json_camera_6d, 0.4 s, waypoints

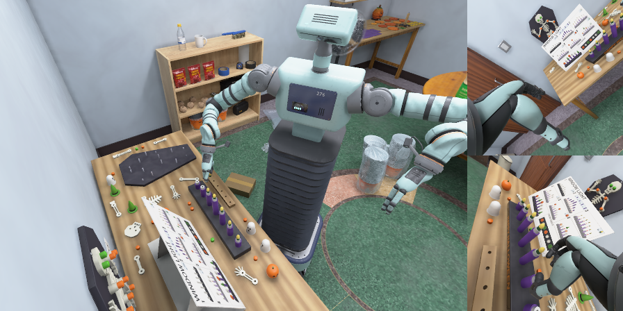R -107 97 1139, 2 76 65, -23 64 -73, 21, tips 14 16 90, 14 63 91, 5 36 62. L 461 128 741, 2 76 65, 80 -40 45, 81, tips 13 10 103, 18 -89 104, 3 -90 105. Base. Camera 957, -2 -76 -65
{"right": {"position": [-0.107, 0.097, 1.139], "rotation": [0.972, 0.139, -0.190, -0.235, 0.640, -0.732], "gripper": 0.021, "thumb": [0.014, 0.016, 0.090], "index": [0.014, 0.063, 0.091], "middle": [0.005, 0.036, 0.062]}, "left": {"position": [0.461, 0.128, 0.741], "rotation": [-0.601, -0.512, 0.613, 0.799, -0.402, 0.447], "gripper": 0.081, "thumb": [0.013, 0.010, 0.103], "index": [0.018, -0.089, 0.104], "middle": [0.003, -0.090, 0.105]}, "base": [0.000, 0.000, 0.000]}

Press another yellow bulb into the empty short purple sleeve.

{"right": {"position": [-0.125, 0.074, 1.298], "rotation": [0.972, 0.138, -0.190, -0.234, 0.641, -0.731], "gripper": 0.021, "thumb": [0.014, 0.015, 0.090], "index": [0.014, 0.062, 0.092], "middle": [0.005, 0.036, 0.063]}, "left": {"position": [0.461, 0.127, 0.742], "rotation": [-0.602, -0.512, 0.613, 0.799, -0.403, 0.447], "gripper": 0.081, "thumb": [0.013, 0.010, 0.103], "index": [0.018, -0.089, 0.104], "middle": [0.003, -0.090, 0.105]}, "base": [0.000, 0.000, 0.000]}
